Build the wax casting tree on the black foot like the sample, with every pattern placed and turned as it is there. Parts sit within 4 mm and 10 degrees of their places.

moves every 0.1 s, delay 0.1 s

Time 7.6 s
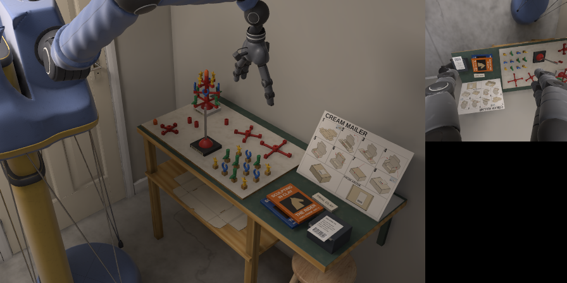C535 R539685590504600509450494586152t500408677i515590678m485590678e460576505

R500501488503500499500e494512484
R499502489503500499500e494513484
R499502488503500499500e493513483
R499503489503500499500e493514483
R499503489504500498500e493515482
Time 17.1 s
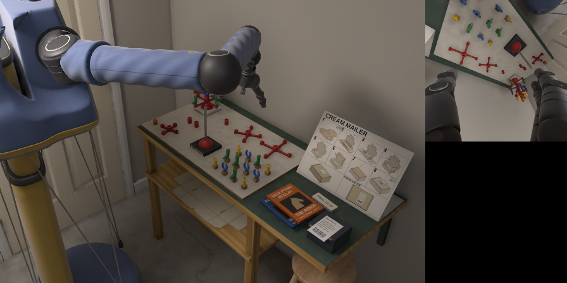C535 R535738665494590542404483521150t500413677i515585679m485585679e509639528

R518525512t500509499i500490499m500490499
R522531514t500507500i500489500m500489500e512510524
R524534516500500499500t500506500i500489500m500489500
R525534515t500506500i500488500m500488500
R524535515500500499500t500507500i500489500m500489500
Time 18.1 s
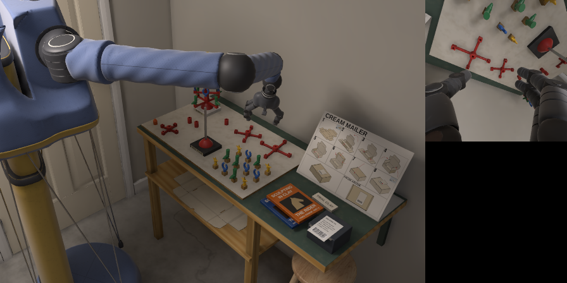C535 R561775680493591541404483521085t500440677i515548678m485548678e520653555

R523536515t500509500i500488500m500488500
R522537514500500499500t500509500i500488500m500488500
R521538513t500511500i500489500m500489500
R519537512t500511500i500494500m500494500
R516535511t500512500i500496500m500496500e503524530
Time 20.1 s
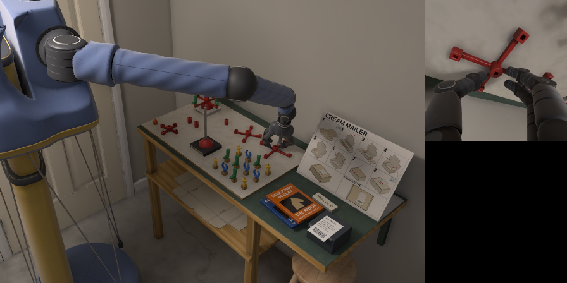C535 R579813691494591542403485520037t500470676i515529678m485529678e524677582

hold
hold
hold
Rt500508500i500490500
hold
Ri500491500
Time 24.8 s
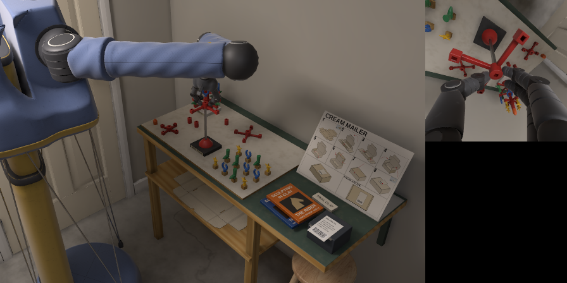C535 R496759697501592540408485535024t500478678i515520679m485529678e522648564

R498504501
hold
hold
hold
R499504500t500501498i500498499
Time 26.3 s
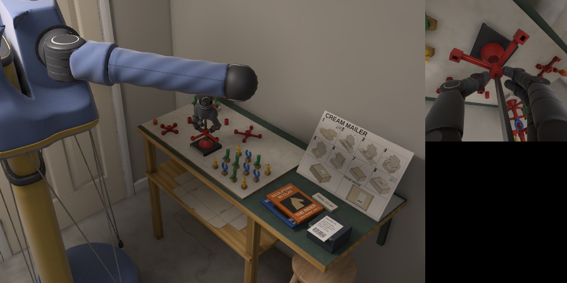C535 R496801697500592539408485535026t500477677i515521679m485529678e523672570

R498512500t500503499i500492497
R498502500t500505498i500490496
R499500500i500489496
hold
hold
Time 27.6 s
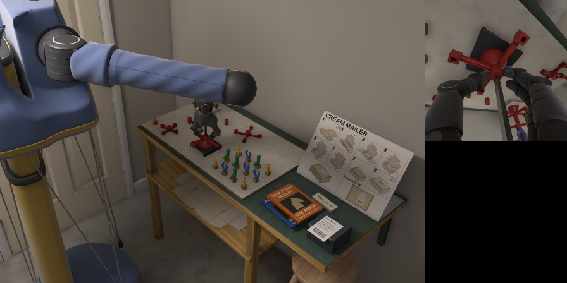C535 R496803697501592540408485535032t500473677i515524679m485532678e523674570

hold
hold
hold
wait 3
R499497500
R499489496
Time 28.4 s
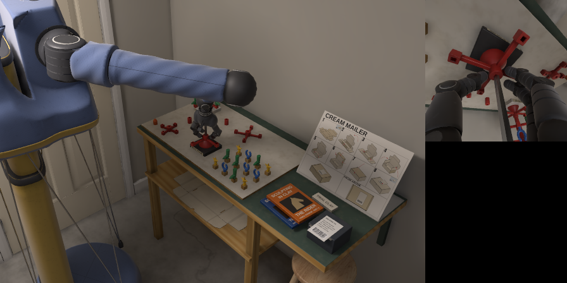C535 R496802697501592540408485535034t500471677i515527679m485528678e523674570

R499479493
R498465496
R498457505e502474498
R497462528e505478523
R496475550499501500500e507486549
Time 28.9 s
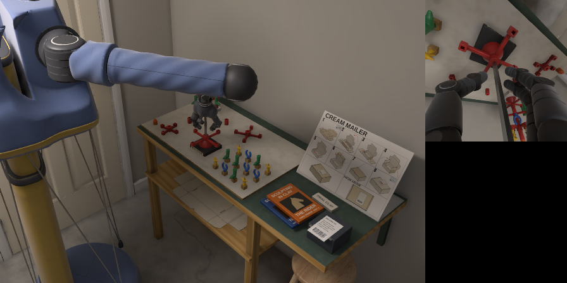C535 R496785702501592540408485535034t500471677i515527679m485527678e523665570

R494491563499505500500e507498562
R493503564500509500500e503507564
R491512560501511500500
R490517557502512500500
R486524553502513500500e492527558
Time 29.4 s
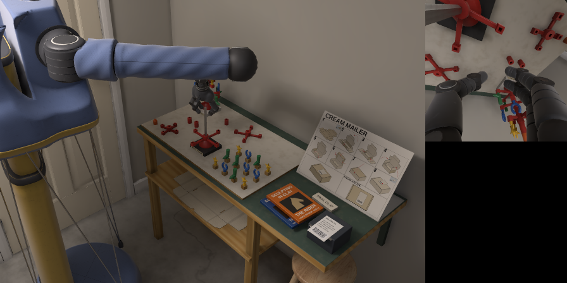C535 R493790733507591540415484550034t500471677i515527679m485527678e524669603

R483530547502513500500
R477538530502511499500
R474540510502508499500
R481527498e494525506
R491511495e498509500
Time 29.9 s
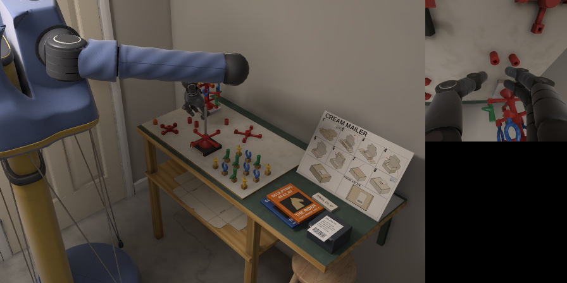C535 R484806743513591540423483562034t500471677i515527679m485527678e520684620

hold
R498501499500500500500
hold
R498499500
R498499500
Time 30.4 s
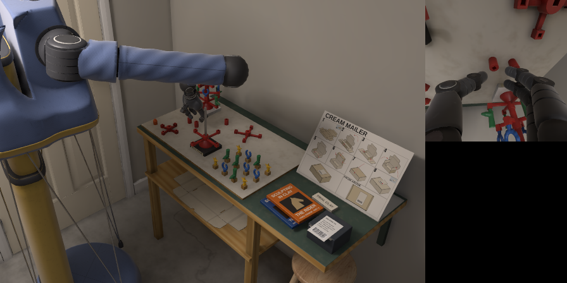C535 R483807743513591541423483561034t500471677i515527679m485527678e520684620

R500504500
R501509500500499500500
R500512500499498500500
R500513500
R499510500
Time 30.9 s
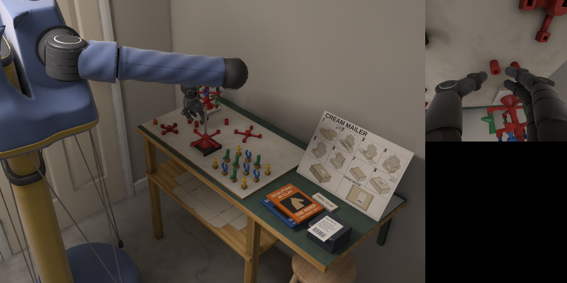C535 R484812743512591540422484560034t500471677i515527679m485527678e519687620

R498507500
hold
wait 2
R499499500
hold
R500500500
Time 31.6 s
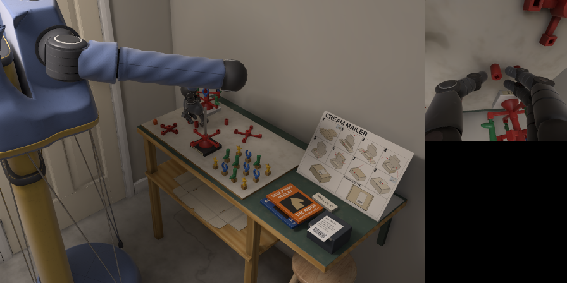C535 R484814742512591540422484560034t500471677i515527679m485527678e519689620

hold
R499499500
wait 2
Rt500511500i500492500
hold
Ri500491500
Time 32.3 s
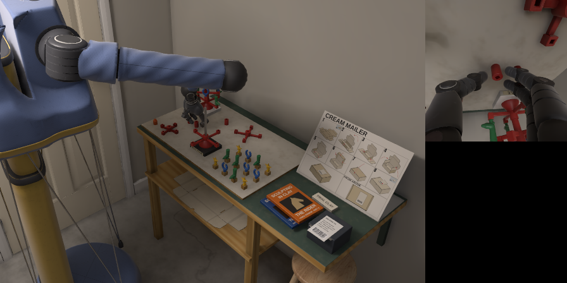C535 R484814742512591540422484560024t500478677i515522679m485527678e519689620

Ri500494499
Rt500502500i500495499
Rt500503499i500492498
Rt500504498i500490497
Rt500505498i500489497
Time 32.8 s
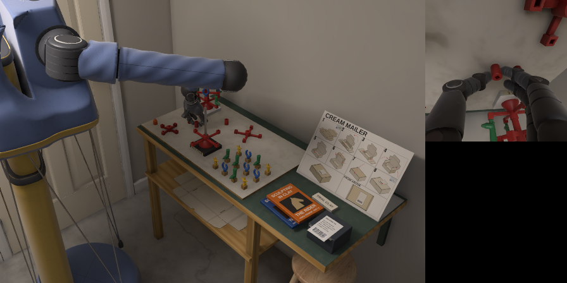C535 R484814742512591540422484560019t500481677i515518679m485527678e519689620

Rt500507497i500488496
Rt500508497
hold
hold
R499488498
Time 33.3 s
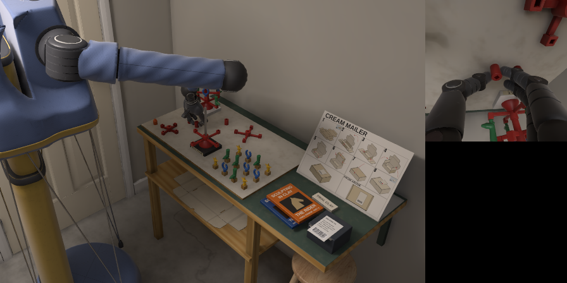C535 R484814742512591540422484560019t500481677i515517679m485527678e519689620

R501476494500498500500e506482490
R504461484499494500500e509470481
R506454474498488500500e511462470
R507449470498483500500e511460461
R509451469498480501500e509460458
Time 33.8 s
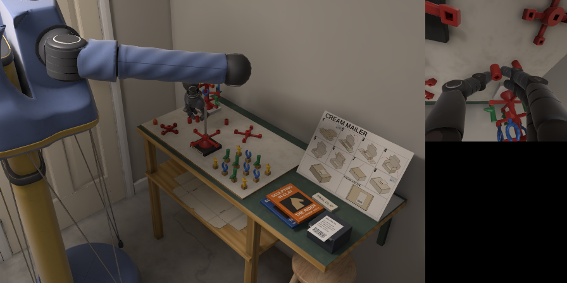C535 R487795733506591540414485548019t500481677i515517679m485527678e523673608

R509452469498478501500e507460457
R509454468498477501500e505462457
R509454468499477501500e502466457
R509455467500477501500e499469456
R509454465501478501500e497469453
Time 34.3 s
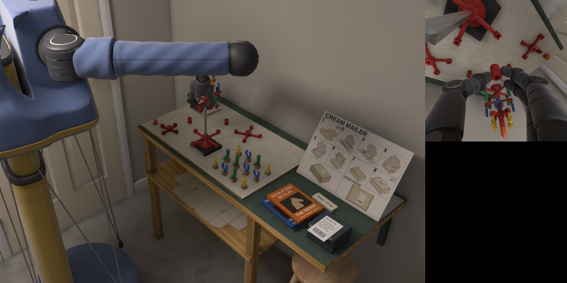C535 R491774718491592538402485515019t500481677i515517679m485527678e525654586

R509458462501480501500e495474451
R511460460502484501500e492476451
R510470460501488501500
R506484473
R502496490
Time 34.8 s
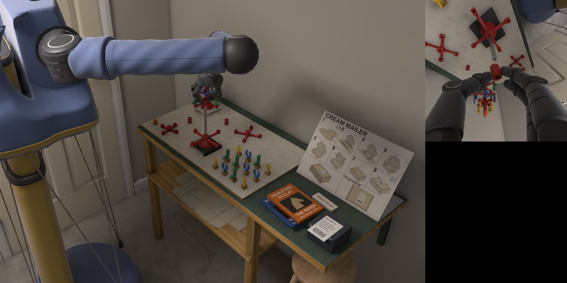C535 R496755698480591537402484487019t500481677i515517679m485527678e521643563

hold
R499501502
hold
hold
hold
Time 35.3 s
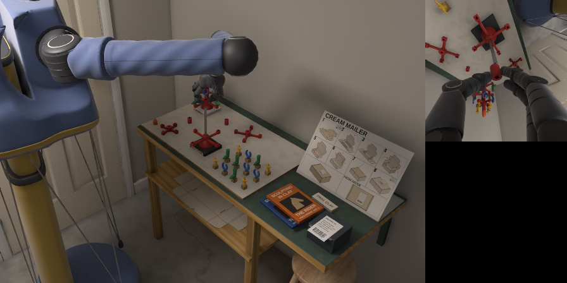C535 R496756697479591536402483487019t500481677i515517679m485527678e521644563

hold
hold
hold
hold
R498499501
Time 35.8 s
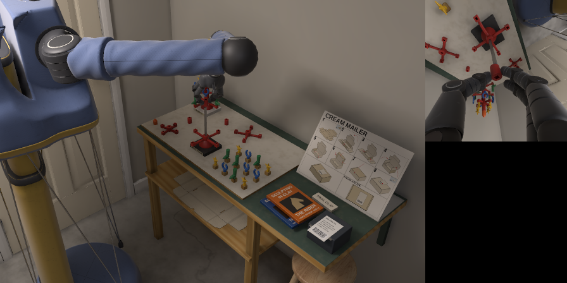C535 R496756697479591536402483487019t500481677i515517679m485527678e521644563

hold
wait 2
R497500500500502501500
R496501499501504502500
R497502499501504502500
R498502499500503501500
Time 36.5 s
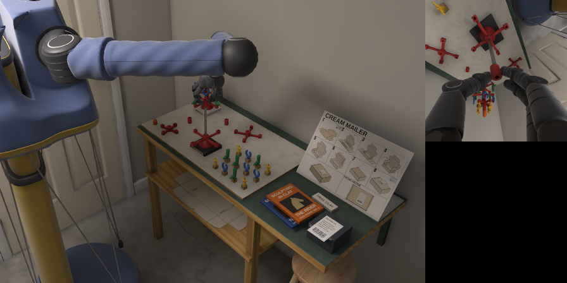C535 R495756697479590538402482490019t500481677i515517679m485527678e521645562

R498503500
R498504501
R498504501
R499504500
R499502500
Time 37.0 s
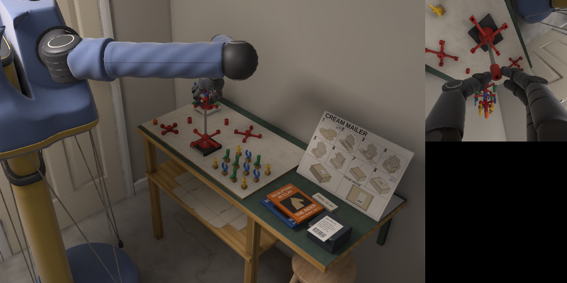C535 R495759697479590538402481492019t500481677i515517679m485527678e522647562

hold
hold
hold
hold
hold
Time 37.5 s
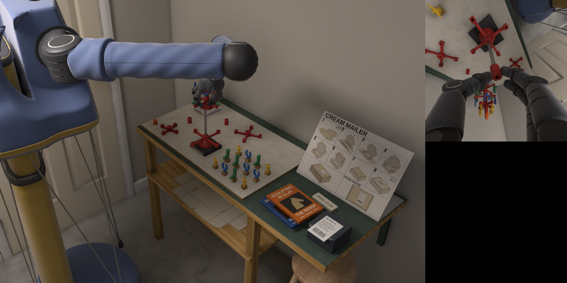C535 R495759697479590538402481492019t500481677i515517679m485527678e522647562

R498498500
hold
hold
hold
R498505500
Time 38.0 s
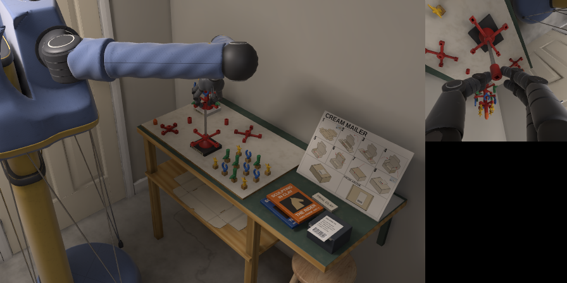C535 R495759697479590538402481491019t500481677i515517679m485527678e522647562

R498512500
R498520500
R498528500t500502500i500499499e502516503
R498538500t500503500e502522506
R498546500t500504500i500498498e503526507
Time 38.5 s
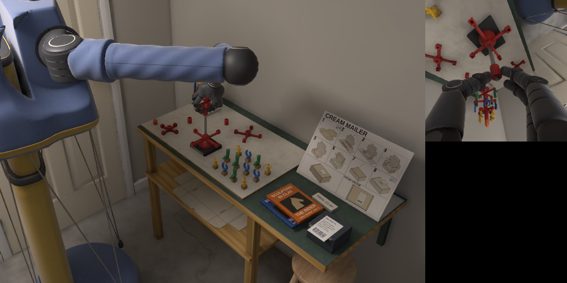C535 R496771697479590538402481491020t500480677i515518679m485527678e522654564

R498553500t500506499i500496498
R498553500t500507498i500495497
R497540499t500507497i500493497e500525504
R497525499e500514503
R497512500t500500499i500497500
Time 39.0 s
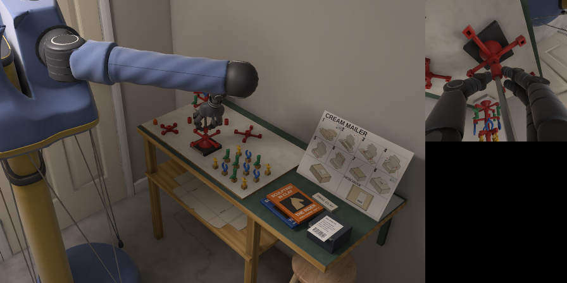C535 R496794697479590538402481491018t500482677i515518678m485527678e523666569

R497507499i500496501
R498503499t500501499i500494501
Rt500503498i500493500
R499500500t500506498
Rt500509497i500494497
